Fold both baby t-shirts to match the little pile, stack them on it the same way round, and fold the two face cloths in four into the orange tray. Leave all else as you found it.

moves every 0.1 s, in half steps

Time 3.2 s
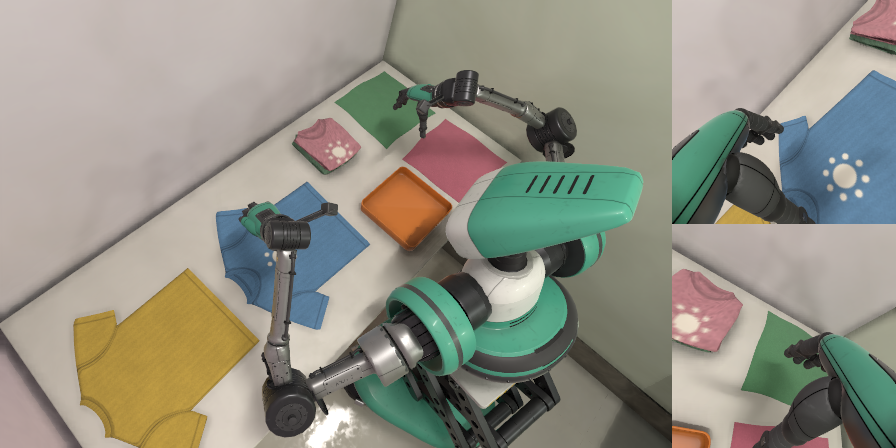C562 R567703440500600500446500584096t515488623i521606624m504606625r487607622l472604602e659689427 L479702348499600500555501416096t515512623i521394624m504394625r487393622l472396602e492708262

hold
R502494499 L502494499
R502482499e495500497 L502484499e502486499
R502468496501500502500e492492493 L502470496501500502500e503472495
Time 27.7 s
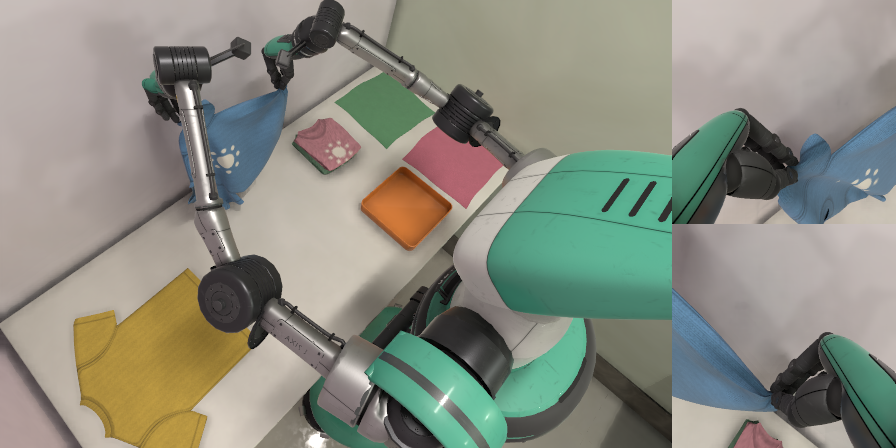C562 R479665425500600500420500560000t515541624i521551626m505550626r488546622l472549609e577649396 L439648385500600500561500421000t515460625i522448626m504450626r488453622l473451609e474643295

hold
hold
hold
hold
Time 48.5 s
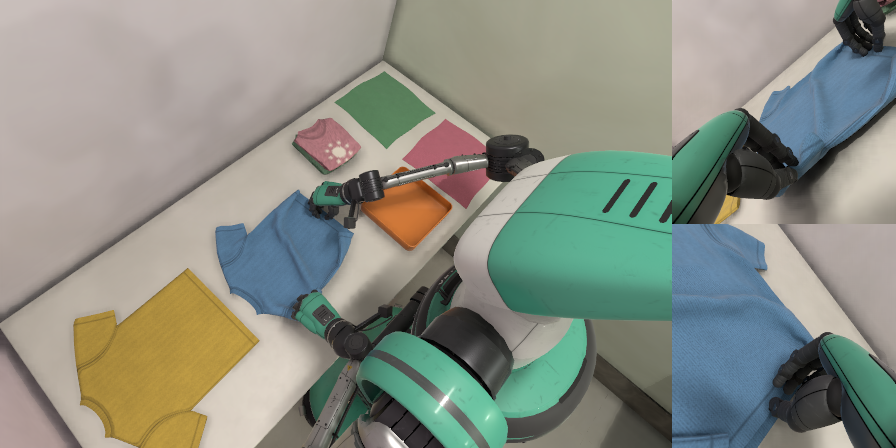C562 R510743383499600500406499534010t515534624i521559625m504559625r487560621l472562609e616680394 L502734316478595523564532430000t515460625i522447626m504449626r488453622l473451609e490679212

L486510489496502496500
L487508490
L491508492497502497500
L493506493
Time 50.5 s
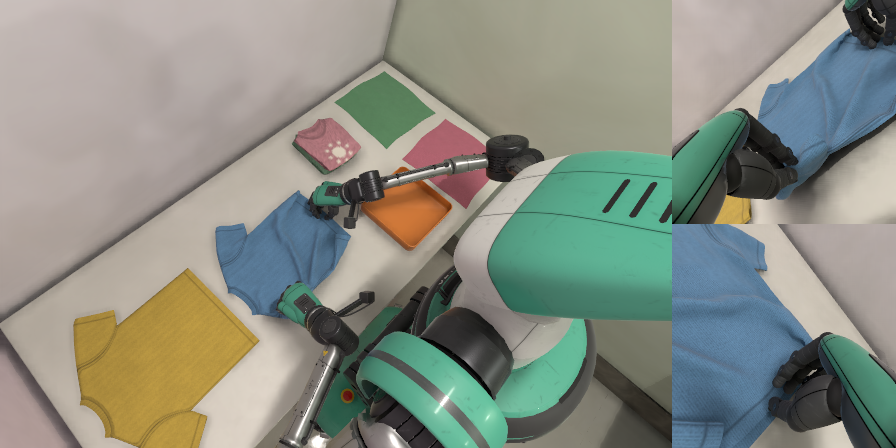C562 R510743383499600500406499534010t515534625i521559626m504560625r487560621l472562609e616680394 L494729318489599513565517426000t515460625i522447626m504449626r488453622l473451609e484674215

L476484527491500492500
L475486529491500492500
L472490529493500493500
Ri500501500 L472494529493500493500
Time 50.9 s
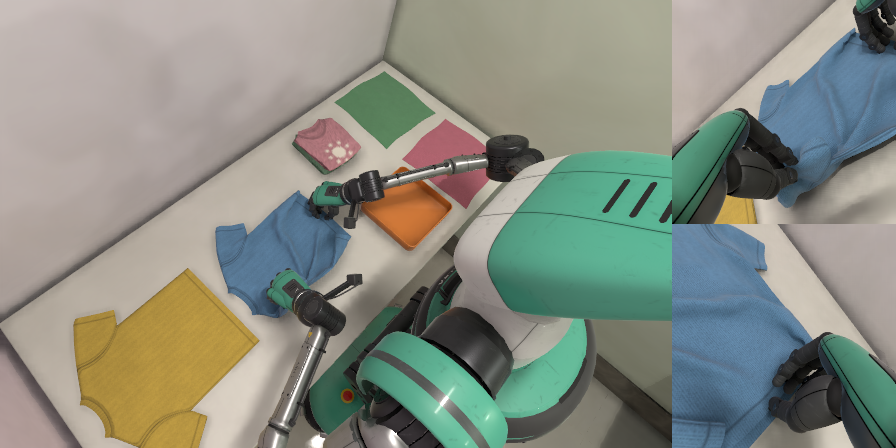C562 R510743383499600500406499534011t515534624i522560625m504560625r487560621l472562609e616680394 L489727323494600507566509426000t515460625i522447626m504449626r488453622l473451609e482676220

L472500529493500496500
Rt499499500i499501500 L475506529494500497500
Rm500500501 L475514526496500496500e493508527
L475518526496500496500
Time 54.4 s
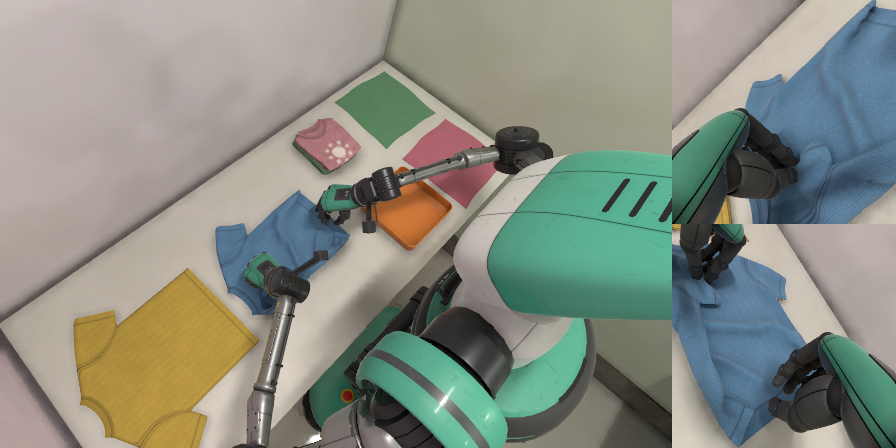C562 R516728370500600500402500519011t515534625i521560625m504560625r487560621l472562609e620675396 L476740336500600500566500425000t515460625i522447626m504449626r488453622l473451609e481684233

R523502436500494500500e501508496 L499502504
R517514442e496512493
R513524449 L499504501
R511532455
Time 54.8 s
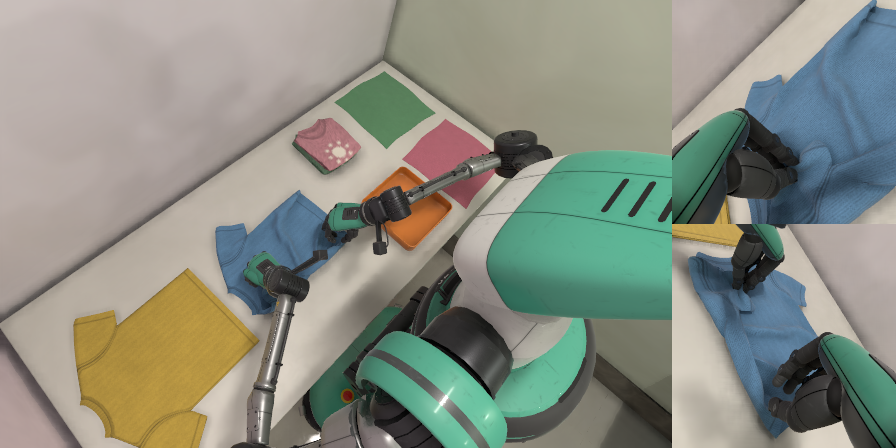C562 R520730358500600500401500517011t515534625i521560625m504560625r487560621l472562609e620678395 L476740337500600500566500425000t515460625i522447626m504449626r488453622l473451609e481684233

R506532465 L500504500
R505524477501498499500
R503512489
hold
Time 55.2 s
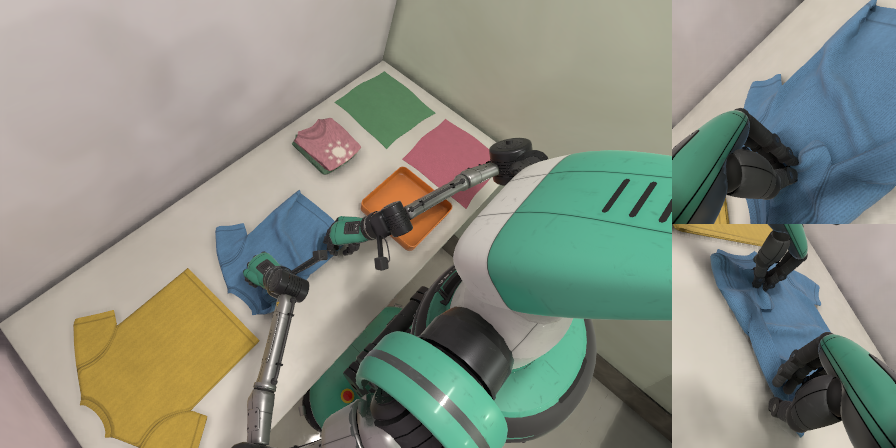C562 R521735352501600500401500516011t515534625i521560625m504560625r487560621l472562609e620681392 L476741337501600500566500425000t515460625i522447626m504449626r488453622l473451609e481684233

hold
R496500504
R493502507
R489504512
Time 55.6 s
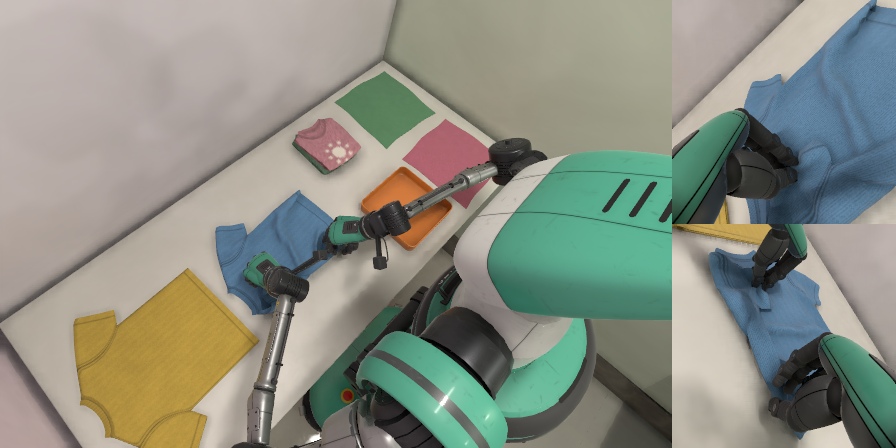C562 R521736353501600500401501516011t515534625i521560625m504560625r487560621l472562609e619681392 L476741337500600500566500425000t515460625i522447626m504449626r488453622l473451609e481684233

R486506514
R483508517
R483510517
R483510517
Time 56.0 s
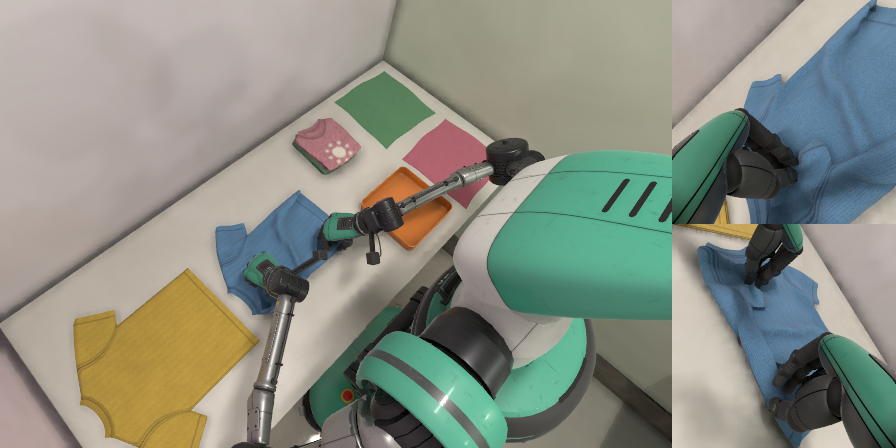C562 R517738357501600500401501516011t515534625i521560625m504560625r487560621l472562609e617681392 L476741337500600500566500425000t515460625i522447626m504449626r488453622l473451609e481684233

R483510517
R483510520
R483512520
R486510517
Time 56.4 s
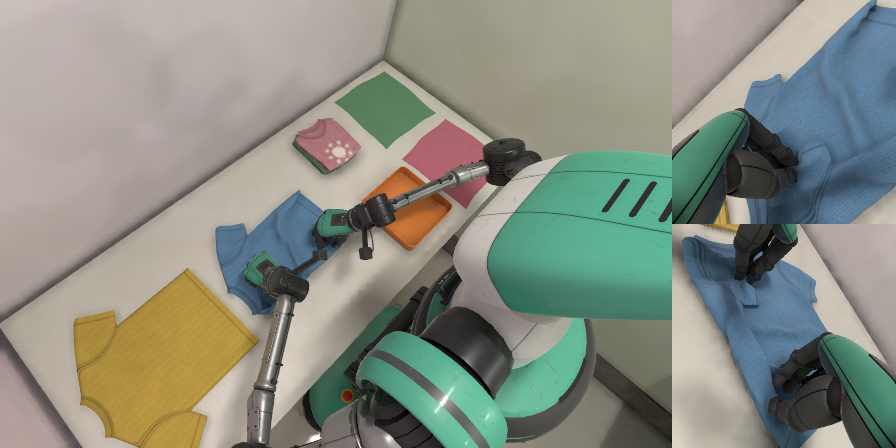C562 R514740360501600500401501516011t515534625i521560625m504560625r487560621l472562609e615682392 L476741337500600500566500425000t515460625i522447626m504449626r488453622l473451609e481684233

R488510516
R490508513
R493506510
R497504506
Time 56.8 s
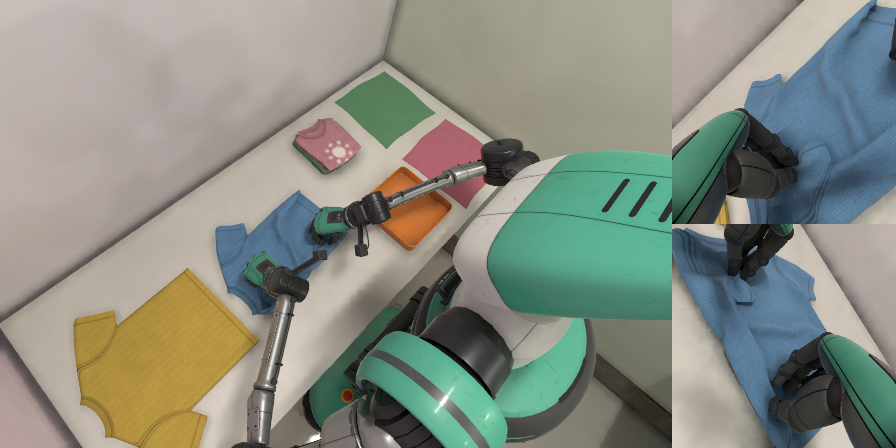C562 R512742363501600500401501516011t515534625i521560625m504560625r487560621l472562609e614682392 L476741337500600500566500425000t515460625i522447626m504449626r488453622l473451609e481684233

hold
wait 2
L499500501m500509495
L497498503t503477490i498512495m500502497r499495500l498495501
L496496504t501499497i499496499m500489500r499487501l498485501
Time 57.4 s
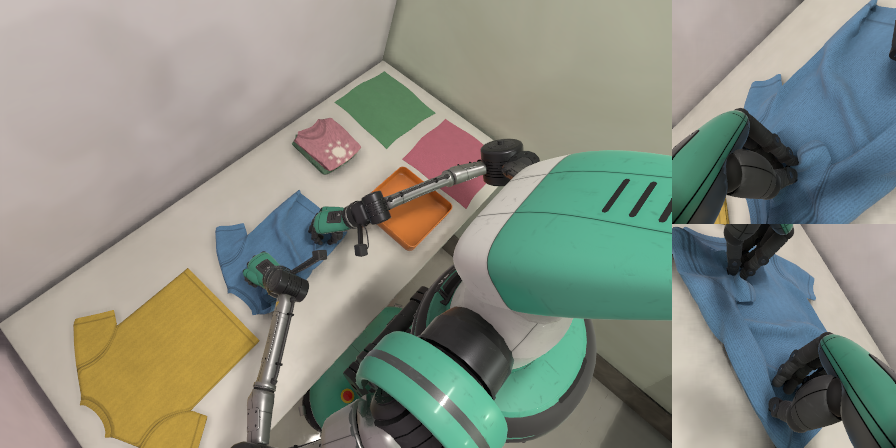C562 R512742363501600501401501516011t515534625i521560625m504560625r487560621l472562609e614682392 L476741337501600500566500425000t515460625i522447626m503449625r487452622l472450609e481685234

L494496506t500515499i499486500m501481501r499476502l500479500
L494496506t500519500i499483499m501485500r500482501l501485500
L494494506t500519501i499484499m500489500r501491499l501493499
L493494507t500508500i500493499r501497498l501496499
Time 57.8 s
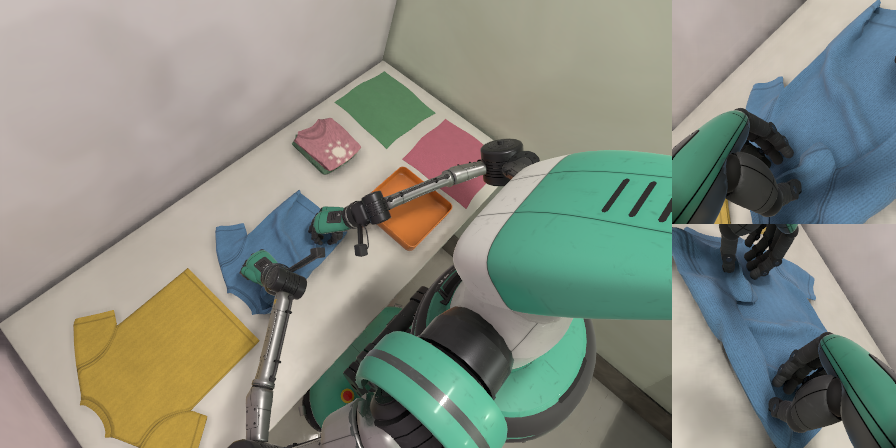C562 R512742363501600501401501516011t515534625i521560625m504560625r487560621l472562609e614682392 L474740338501600500566500425029t515475624i521431626m504432625r487431623l472431610e481685234

L493494507t500501500i500499500m500498500
L494494506
L496496504
L496496504
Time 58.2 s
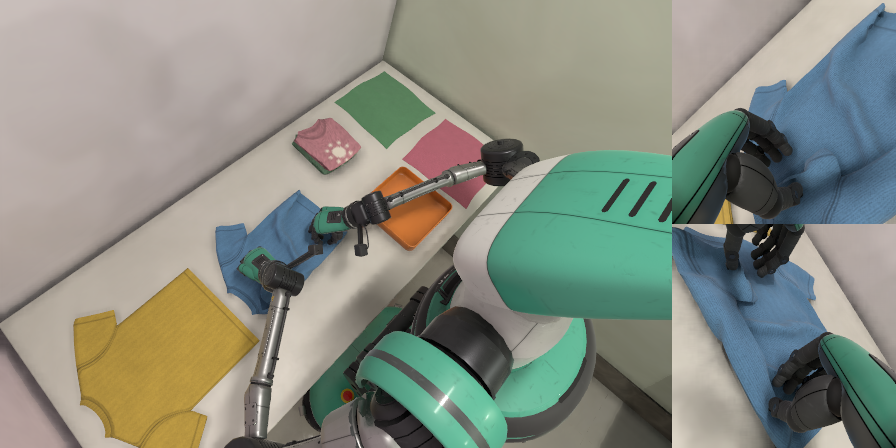C562 R512742363501600501401501516011t515534625i521560625m504560625r487560621l472562609e614682392 L473739339501600500566500425032t515477624i521430625m504430625r487429622l473428609e481685236

hold
L499498501
hold
hold
R499482501499504501500t500495500i500505500m500505500r500506500l500505500 L497484506
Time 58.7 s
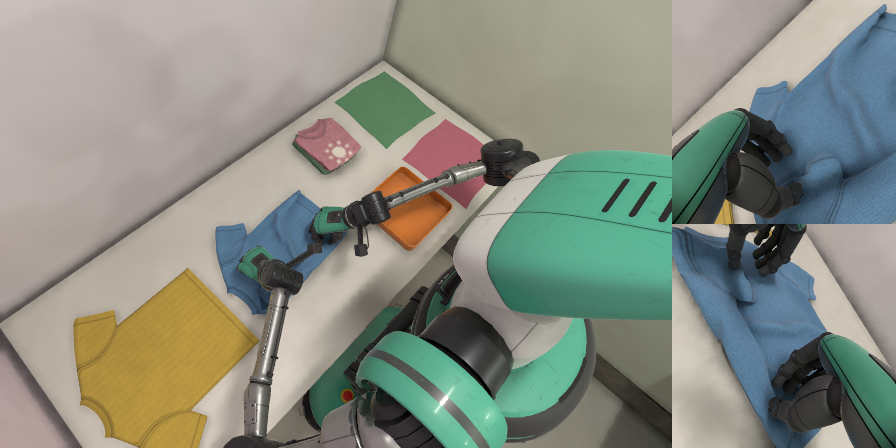C562 R512742363501600501401501516011t515534625i521560625m504560625r487560621l472562609e614682392 L473738340501600500566500425032t515477624i521430625m504430625r487429622l473428609e481685236

R499466501499508501500t500488499i500510500m500510500r500510500l501508500 L492466511
R497452506499512501500t500490500m500510500l501508500 L483454517
R495450511500516500500t500494500l500506500e490486510 L479454522
R486458526500520500500 L469464532500498500500
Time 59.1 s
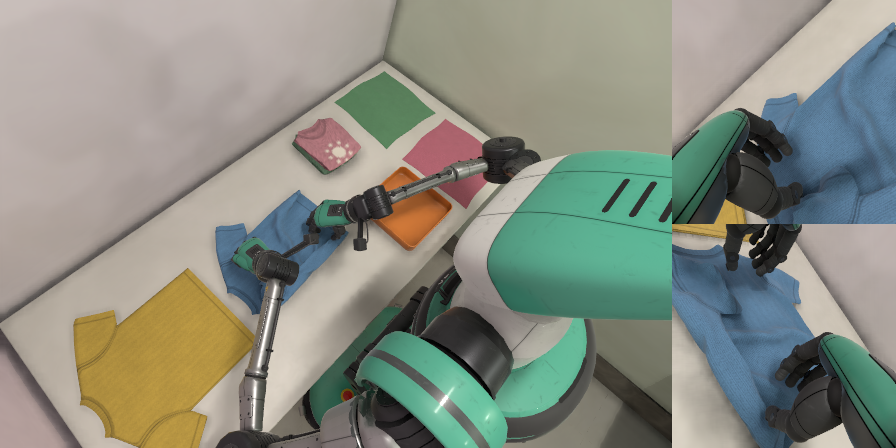C562 R511733364500600500403500524031t515524624i521569625m504570625r487569621l473570609e614680393 L470731343501600500566500425032t515477624i521430625m504430625r487429622l473428609e479683239

R478472540500524500500 L461478543500496500500
R470482557500526500500 L453488552499494501500e491500552
R462484571500528500500 L447490558500494503500
R458488579500528500500 L446492559501494501500
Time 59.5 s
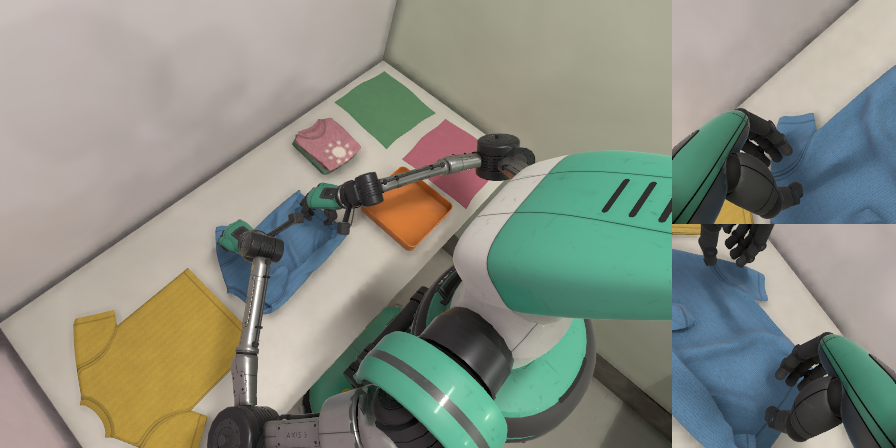C562 R505729375500600500409500541032t515523624i521570625m504570625r487570621l472572609e609679394 L460727352500600500569500428032t515477624i521430625m504430625r487429622l473428609e477683249

R458494579500526500500 L447496558501494501500
R462502574501524501500 L447504555
R466510567501522501500 L450512552
R467518560501520501500e466498495 L454522547
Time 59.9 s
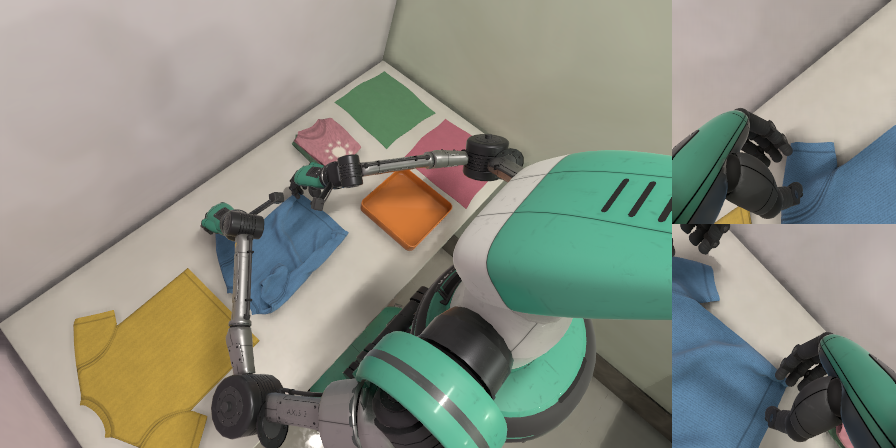C562 R496729390500600499417500556032t515524624i521570625m504570625r487570621l472572609e602680393 L449728363500600500571500429032t515477624i521430625m504430625r487429622l473428609e477683261

R471522553500518500500 L460528542
R478524543500516500500 L468528533
R484518531501512501500 L478524523
R490510516 L488514513
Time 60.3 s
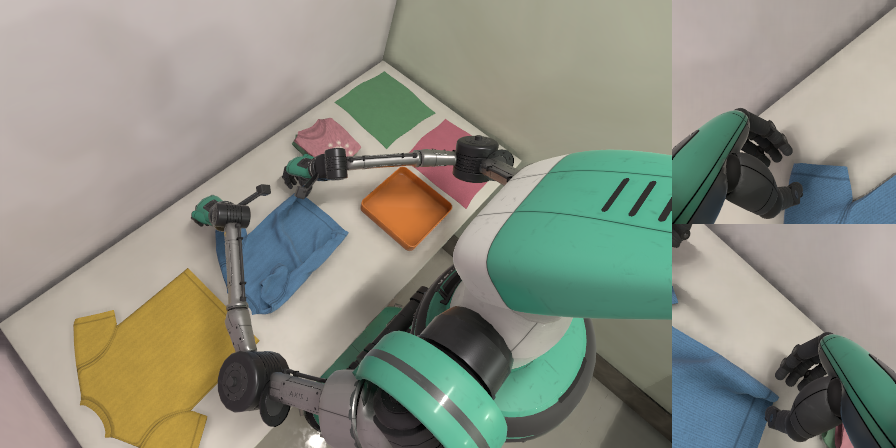C562 R491734399500600499424501565032t515524624i521570625m504570625r487570621l472572609e596680391 L442733370500600500571500429032t515477624i521430625m504430625r487429622l473428609e478683270

R497502506
hold
hold
R500508497 L500508497
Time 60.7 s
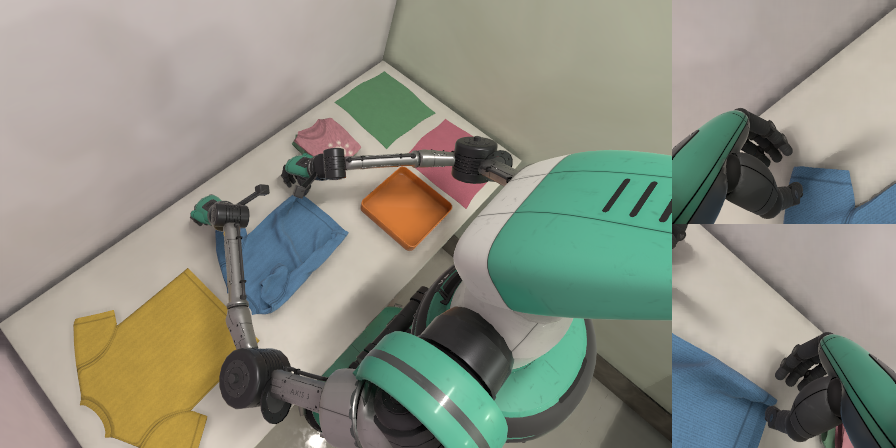C562 R491734399500600499424500565032t515524624i521570625m504570625r487570621l472572609e595680391 L442734371500600500571500429032t515477624i521430625m504430625r487429622l473428609e479683270

R500516497 L501516496
R500520494 L500520494
R500518494 L500518494
R500520494 L501518496
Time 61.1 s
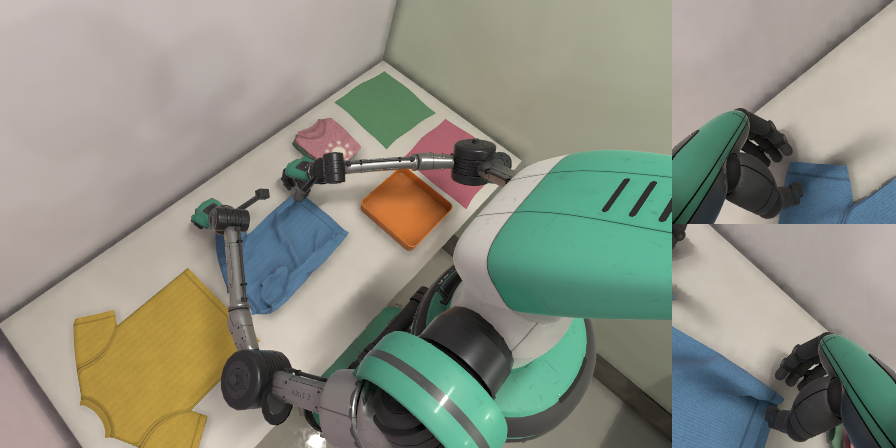C562 R490738399500600499424500565032t515524624i521570625m504570625r487570621l472572609e595681390 L442738370500600500571500429032t515477624i521430625m504430625r487429622l473428609e479684270

R500520494 L501518496
R500518497 L501518496
R500516497 L500518494
R500510497 L501512496
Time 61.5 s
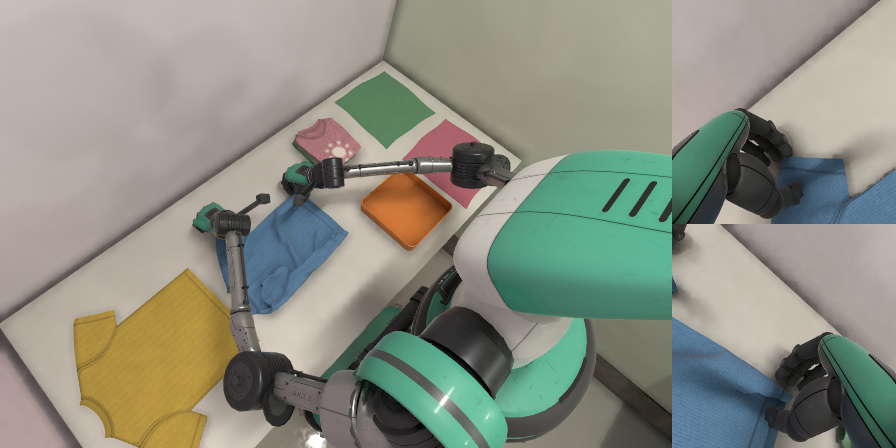C562 R490742398500600499424500565032t515524624i521570625m504570625r487570621l472572609e595682389 L442742369500600500571500429032t515477624i521430625m504430625r487429622l473428609e480685269

hold
hold
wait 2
R500502500
R500504500 L500502500
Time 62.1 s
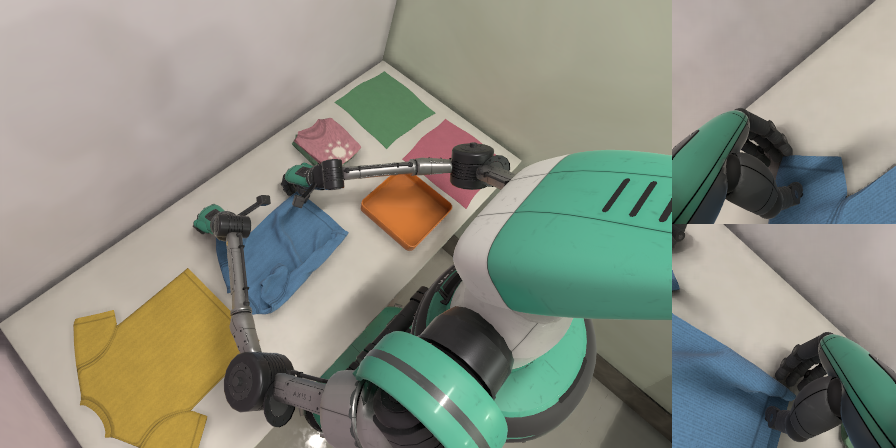C562 R490743398500600499424500566032t515524624i521570625m504570625r487570621l472572609e595683389 L442742369500600500571500429032t515477624i521430625m504430625r487429622l473428609e480685269

R501506499 L500504500
R501506499 L500506500
R500506500 L500506500
R500506500 L500506500
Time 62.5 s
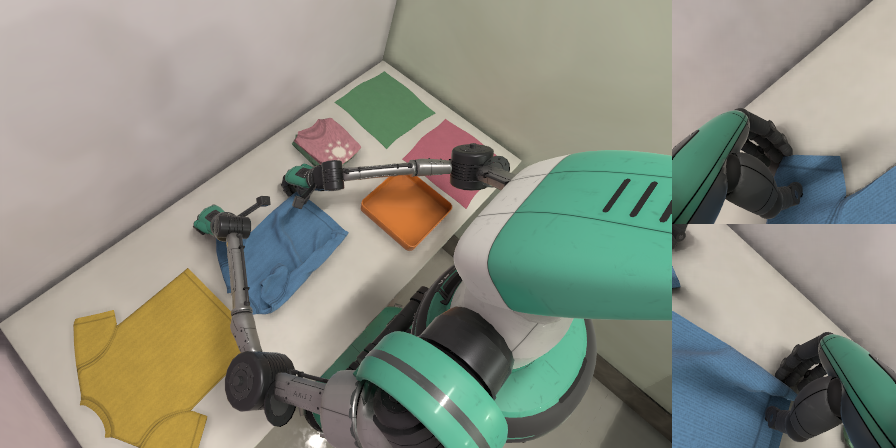C562 R490743397500600499424500565032t515523624i521570625m504570625r487570621l472572609e595683388 L442743369500600500571500429032t515476624i521430625m504430625r487429622l473428609e481685270

R500508500 L500508500
L500508500
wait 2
Rt501500500 Lt501500501
hold
Lt502500501
hold
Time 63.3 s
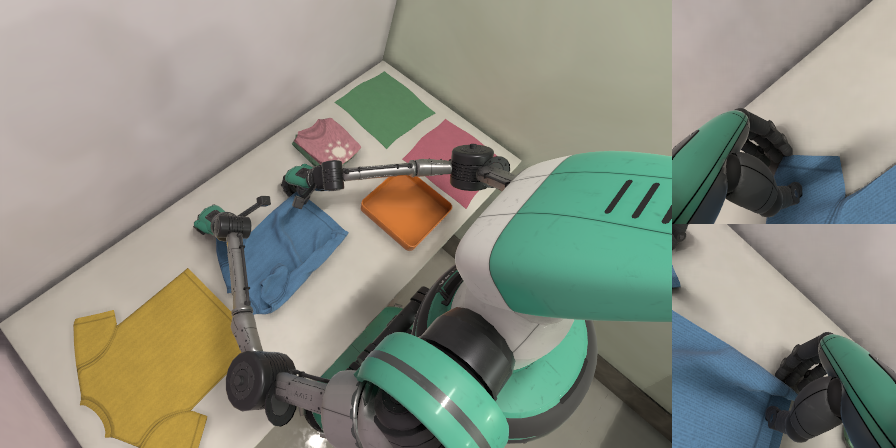C562 R490743397500600499424500566031t515524624i521570625m504570625r487570621l472572609e594683388 L442743369500600500571500429031t514476625i521430625m504430625r487429622l473428609e481685270

hold
Rt501504500i500495500m500495500r500496500l500495500 Lt501494500i500505500m500505500r500505500l500505500
Rt500504500
Rt500504500i500495500m500495500r500496500l500495500 Lt501493500i500506500m500505500r500505500l500505500
Rt500504500i500495500m500495500r500496500l500494500 Lt501494500i500506500m500505500r500505500l500505500
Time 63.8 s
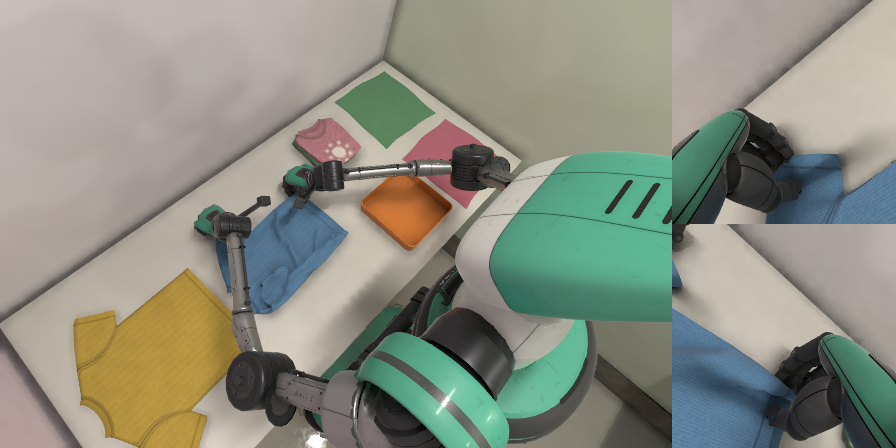C562 R490743397500600499424500565024t515526624i521564625m504565625r487566621l472567610e594683388 L442743369500600500571500429021t515472625i521435626m504435625r487434622l473433609e481685270

Rt500504500i500495500m500495500r500496500l500494500 Lt500494500i500506500m500505500r500505500
Rt500504500i500494500m500495500r500496500l500494500 Lt500494500i500506500m500505500r500505500l500504500
Rt501505500i500494500m500495500r500496500l500494500 Lt500493499i500506500m500505500r500505500l500504500
Rt501505500i500494500m500495500r500496500l500494500 L499508499t501493499i500506500m500505500r500505500l500504500
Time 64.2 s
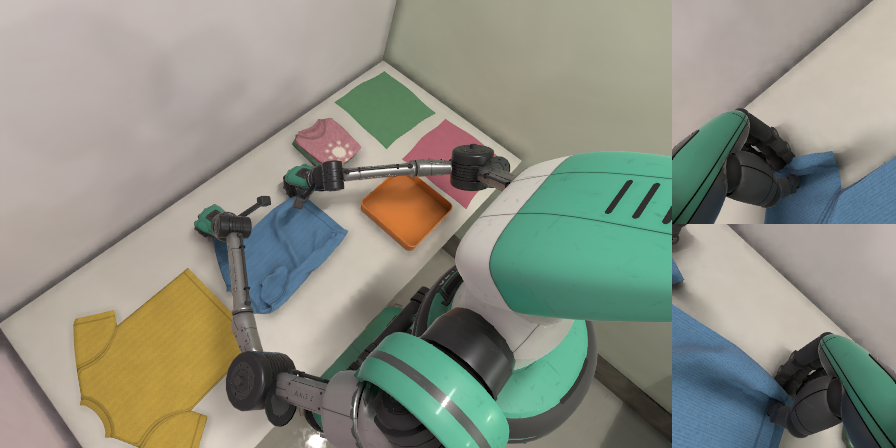C562 R490743397500600499424500565014t515529624i521558626m504559626r487561621l472559610e594683388 L442743369500600500571500429009t514466625i521443626m504441625r487441622l473438609e481685270

Rt501505500i500494500m500495500r500496500l500494500 Lt501493500i500506500m500505500r500505500l500504500
Rt500505500i500494500m500495500r500496500l501494500 Lt501495500i500507500m500505500r500505500l500505500
Rt500505500i500494499m500494500r500496500l501494500 Lt501494500i500507499m500506500r500505500l500505500
Rt500506500i500493499m500494500r500496500l501494499 Lt501496499i500507498m500506499r500505500l500505500
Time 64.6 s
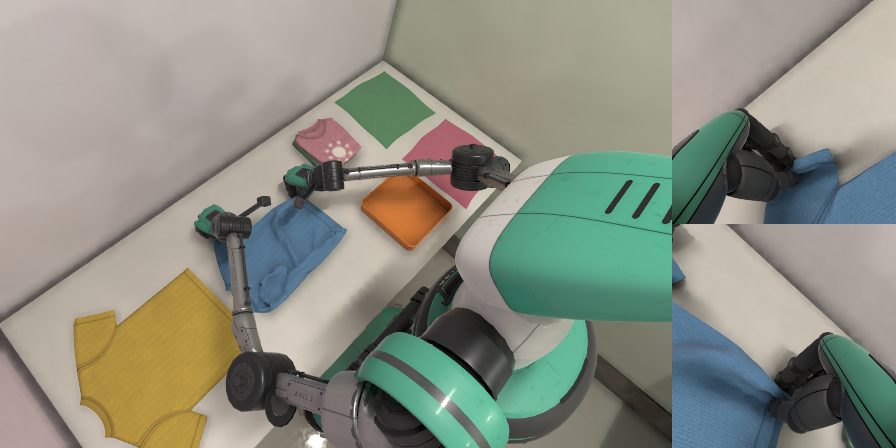C562 R490743397500600499424500565004t515533625i521551626m504553626r487556621l473552610e594683388 L442743369500600500571500429001t514463626i522447626m504446626r487447622l472444609e481685270

Rt500507500m500494500r500496500 Lt501497499m500506499r500505500l500505500
Rt501507499m500495499r500496500 Li499504499m500506499r500506500l500505500
Rt501511497i499495498m500496498r500493500 Lt501488497i499507498m500502499l500505500
Rt502519494i498491497m500494497 Lt502480493i498510496m500503497
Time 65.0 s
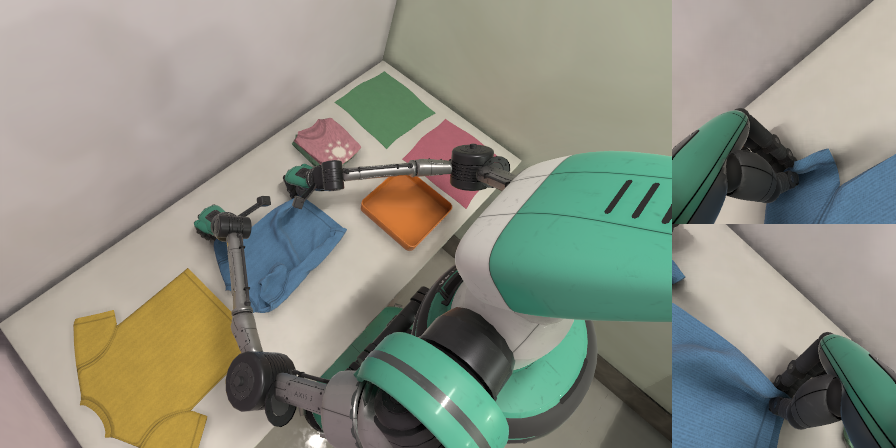C562 R490743397499600499424500565000t514534625i522548625m504549626r487550622l473549609e594683388 L442743369500600500571500429000t515463625i522449626m504449626r487453622l472450609e481685270

Rt503525491i498488495m501493496 Lt503474490i498514494m501505496
R501508501
hold
hold
